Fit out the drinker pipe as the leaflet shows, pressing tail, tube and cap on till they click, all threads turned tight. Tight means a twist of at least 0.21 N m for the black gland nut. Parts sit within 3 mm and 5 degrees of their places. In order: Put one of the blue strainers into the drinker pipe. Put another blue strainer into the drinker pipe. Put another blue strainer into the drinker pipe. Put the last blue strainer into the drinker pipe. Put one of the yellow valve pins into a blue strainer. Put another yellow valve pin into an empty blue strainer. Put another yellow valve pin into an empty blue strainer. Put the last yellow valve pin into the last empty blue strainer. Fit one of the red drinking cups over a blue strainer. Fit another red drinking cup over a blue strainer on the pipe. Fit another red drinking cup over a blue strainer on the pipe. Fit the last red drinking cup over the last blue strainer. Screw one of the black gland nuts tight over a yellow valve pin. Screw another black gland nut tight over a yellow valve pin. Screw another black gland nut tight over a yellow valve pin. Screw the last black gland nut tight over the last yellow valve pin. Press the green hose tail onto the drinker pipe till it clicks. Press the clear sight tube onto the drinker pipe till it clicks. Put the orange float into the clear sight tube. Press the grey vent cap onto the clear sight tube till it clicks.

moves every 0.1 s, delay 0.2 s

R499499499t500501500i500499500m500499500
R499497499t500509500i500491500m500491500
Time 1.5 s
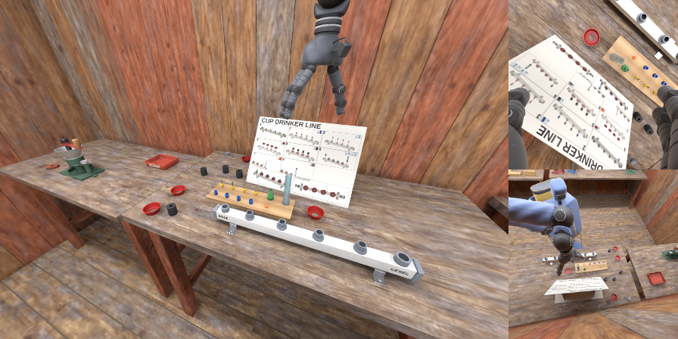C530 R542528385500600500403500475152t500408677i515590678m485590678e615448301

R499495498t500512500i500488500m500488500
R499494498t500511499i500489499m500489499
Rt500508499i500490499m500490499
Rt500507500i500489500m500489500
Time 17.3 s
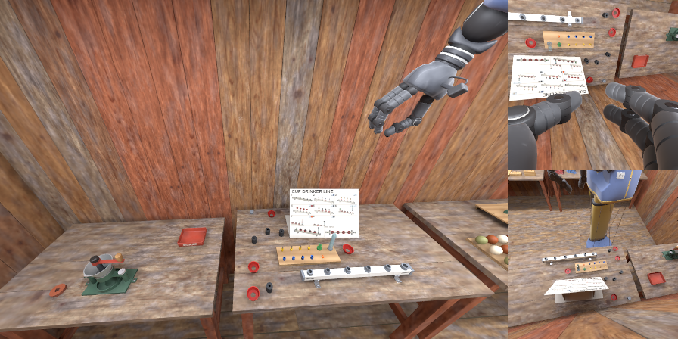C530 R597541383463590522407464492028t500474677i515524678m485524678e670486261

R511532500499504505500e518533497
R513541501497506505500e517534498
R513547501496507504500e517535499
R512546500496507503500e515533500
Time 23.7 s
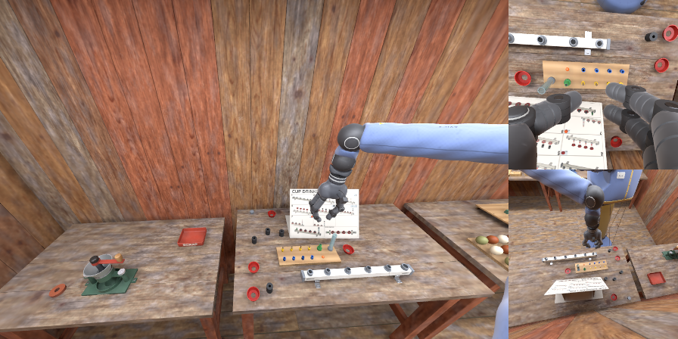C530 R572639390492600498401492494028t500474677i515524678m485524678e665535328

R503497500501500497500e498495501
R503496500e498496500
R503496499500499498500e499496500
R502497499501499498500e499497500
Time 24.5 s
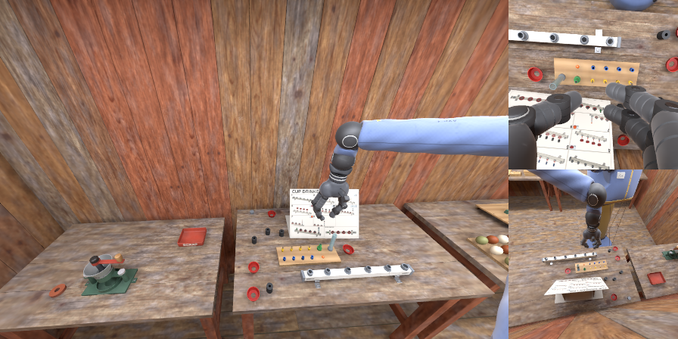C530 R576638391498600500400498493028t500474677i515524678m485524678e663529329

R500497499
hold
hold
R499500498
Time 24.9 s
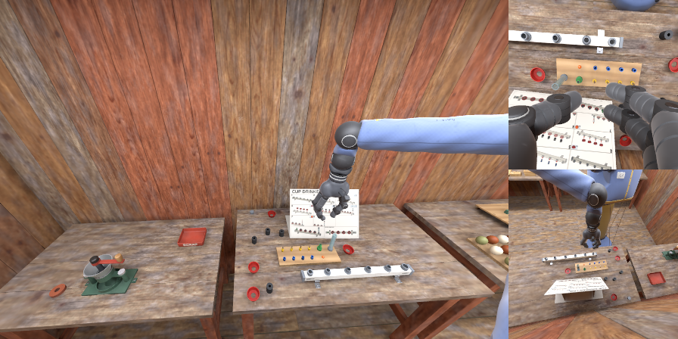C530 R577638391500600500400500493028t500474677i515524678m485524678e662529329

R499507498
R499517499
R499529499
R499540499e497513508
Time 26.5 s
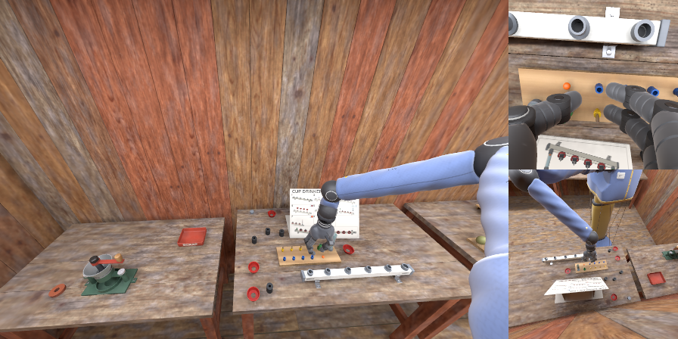C530 R576701391501600500400501493028t500474677i515524678m485524678e653553346

hold
hold
hold
hold
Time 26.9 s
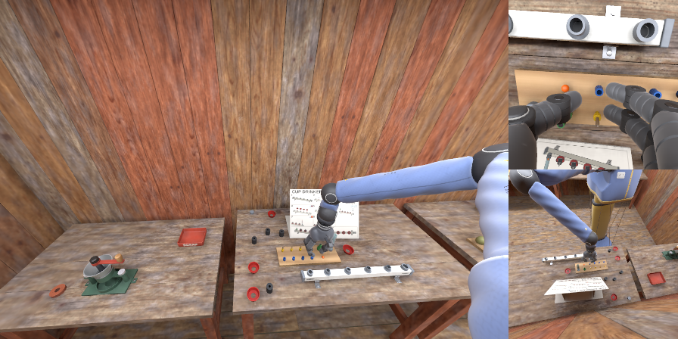C530 R576702391500600500400500493028t500474677i515524678m485524678e654555345

hold
R499498500
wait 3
R497504501t500505500i500495500m500495500e500509501
R495510504e498519503
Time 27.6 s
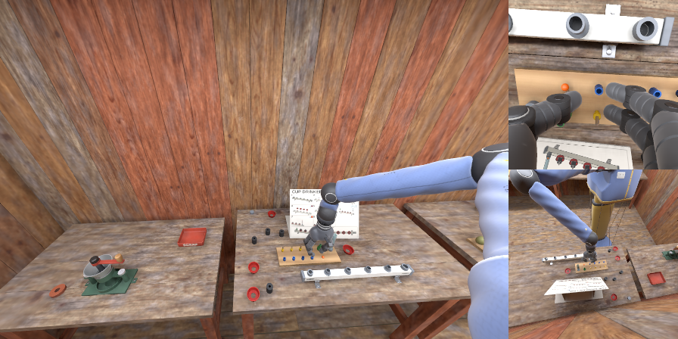C530 R576702392500600500400500493028t500474677i515524678m485524678e653555346

R496515503t500505500i500495500m500495500e499524502
R498517500t500505500i500495500m500495500e502524499
R499516499t500505500i500495500m500495500
R500516498t500505500i500495500m500495500e503523496
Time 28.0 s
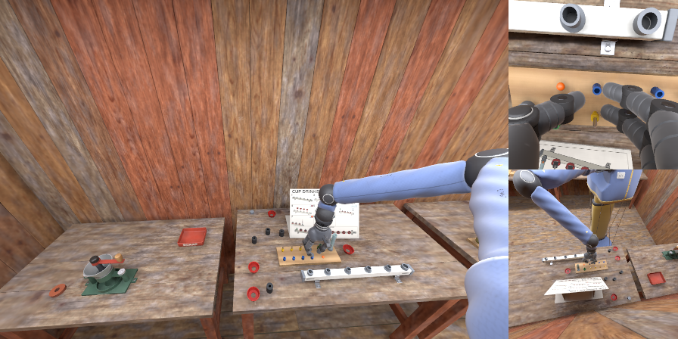C530 R575706393501600500400501493019t500479677i515520678m485520678e653560347

R499514499t500505500i500495500m500495500e502521497
R500513498t500505500i500495500m500495500
R498507500t500505500i500495500m500495500
Rt500505500i500495500m500495500
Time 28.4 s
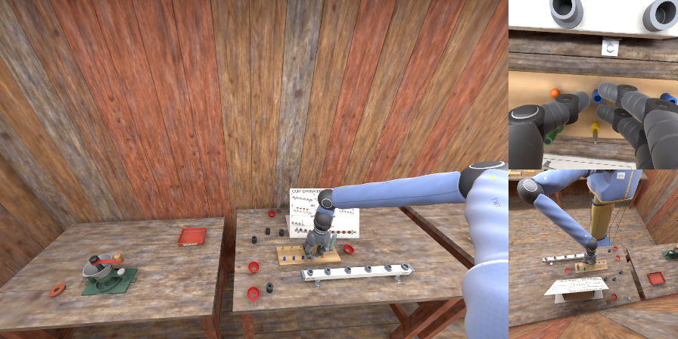C530 R575714393500600500400500493006t500486677i515514678m485514678e653570346

Rt500499500i500495500m500495500
R500499498t500501499i500499499m500499499
Rm500500499
hold
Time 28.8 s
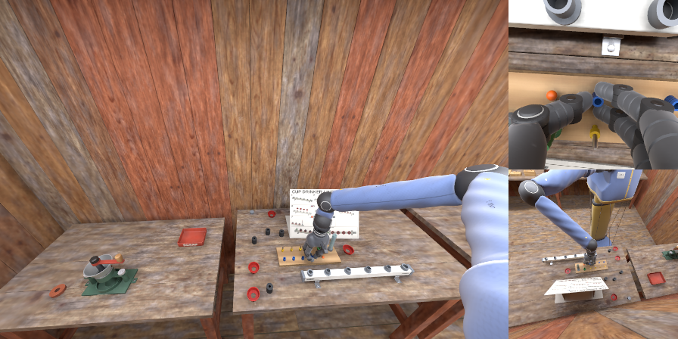C530 R575716393501600500400501493000t500487677i515510679m485510679e653571346

hold
hold
R499492499
R499486498
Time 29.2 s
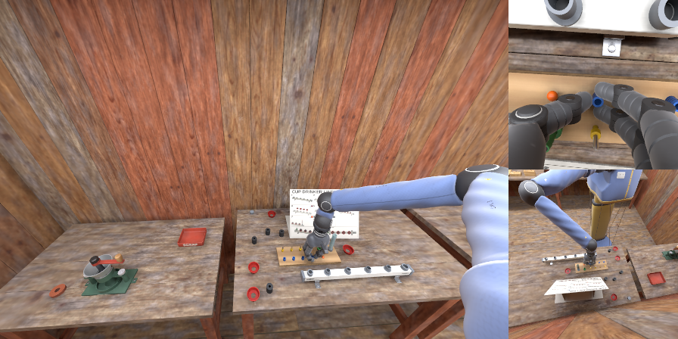C530 R575716393500600500400500493001t500488677i515511678m485511678e653571346

R501480493
R505477486
R512472473
R518470460
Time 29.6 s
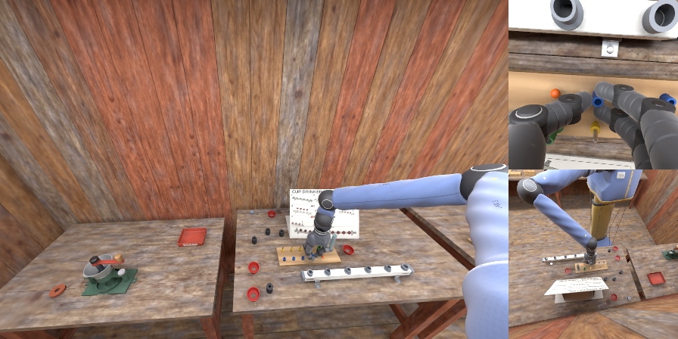C530 R576710391500600500400500493001t500488677i515511678m485511678e657568342

R518472457e530492462
R516478462e525493467
R511489472
R506498483
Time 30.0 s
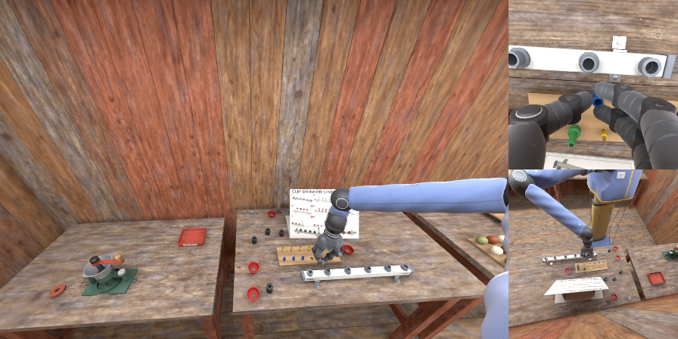C530 R582700378500600501400500493001t500488677i515511678m485511678e667566331

R502501493
R500500497
hold
hold
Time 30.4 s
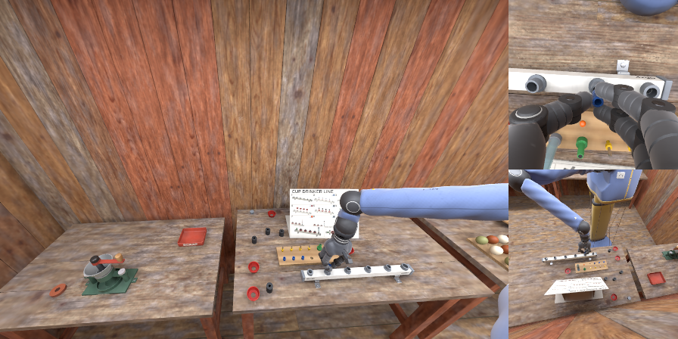C530 R586697371500600501400500493001t500488677i515511678m485511678e671565324

hold
hold
R499499499500500501500
R498500499501500501500
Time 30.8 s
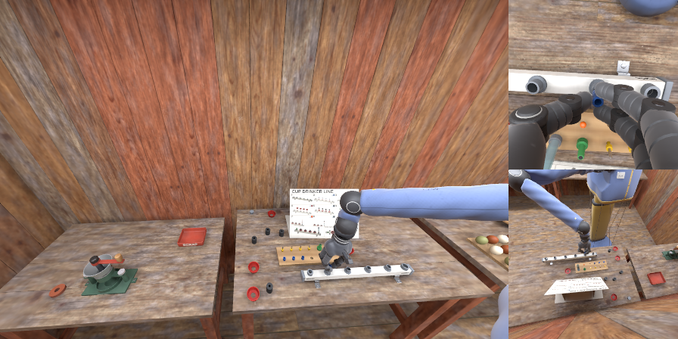C530 R586697370500600500400500493001t500488677i515511678m485511678e671565324

R498502499501500501500
R499505498
R499508498
R499510499
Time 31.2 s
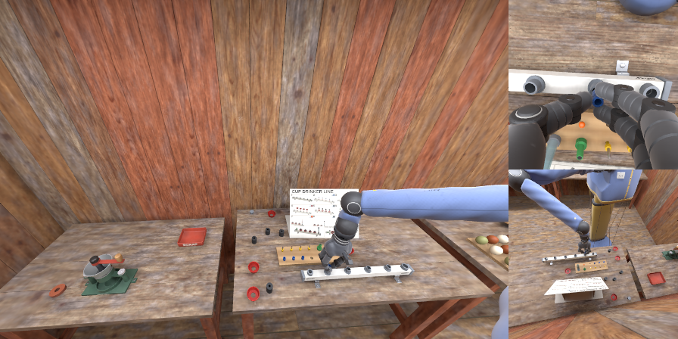C530 R586698370499600501400499493001t500488677i515511678m485511678e672565323

R499506499
hold
hold
hold
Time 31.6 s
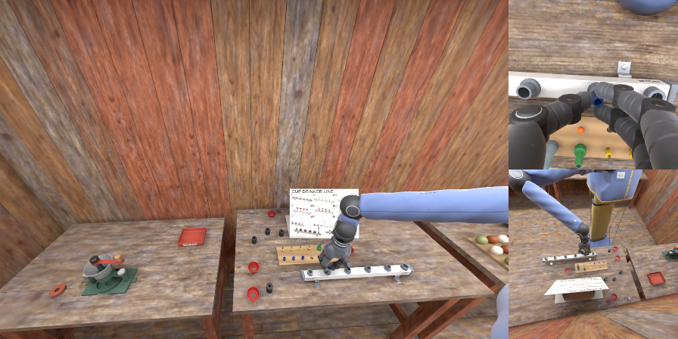C530 R586702370499600501400499493001t500488677i515511678m485511678e671566324

Rt500499500i500501500m500501500
Rt500496500i500505500m500504500
Rt500493500i500506500m500506500
Ri500506500m500506500
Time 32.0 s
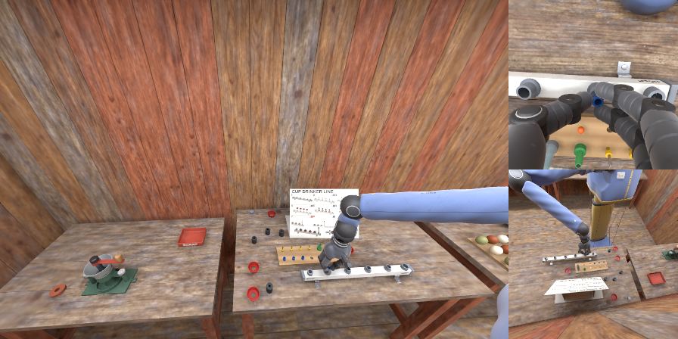C530 R586702370499600501400499493001t500488677i515511678m485511678e671566324

Ri500505500m500505500
Rm500504500
Ri500501500m500501500
hold
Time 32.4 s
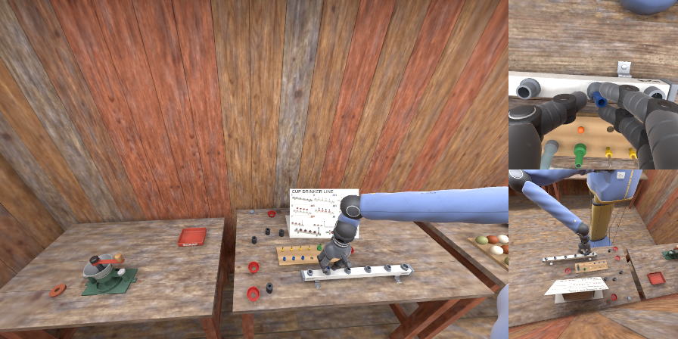C530 R586702370499600501400499493015t500481677i515518678m485518678e671566324

Ri500499500m500499500
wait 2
R499494499t500493500i500506500m500506500
R499489499
R496488502
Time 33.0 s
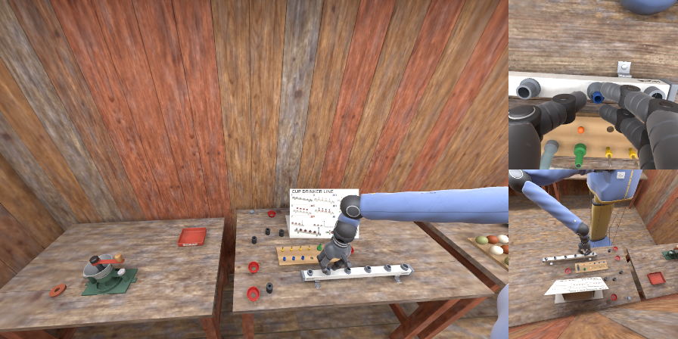C530 R586702370499600501400499493015t500481677i515518678m485518678e671566324

R492491506
R484498514
R477505522e478499531
R470512529500500499500
